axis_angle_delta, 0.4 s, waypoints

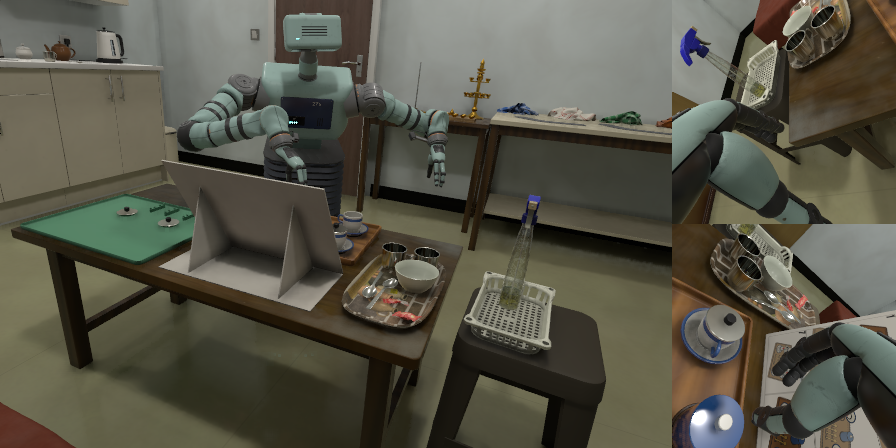R 630 -41 171, 2 -2 -100, 82 57 1, 32, tips 13 17 105, 18 62 105, 3 62 106. L 450 420 165, 0 0 -100, -100 0 0, 81, tips 13 11 103, 18 -89 104, 3 -89 105. Base. Camera 1735 -55 497, -93 11 -36, 10 99 6

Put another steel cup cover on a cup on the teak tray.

right position: -4.8 -14.4 -0.2; rotation: 0.02 0.06 1.00 16.0; gripper: 3.2; thumb: 0.0 0.0 0.0; middle: 0.0 -0.1 0.0
left position: 0.0 0.0 0.0; rotation: 1.00 0.03 0.06 0.2; thumb: 0.0 -0.1 0.0; index: 0.0 0.1 0.0; middle: 0.0 0.0 0.0
base: 0.0 0.0 0.0
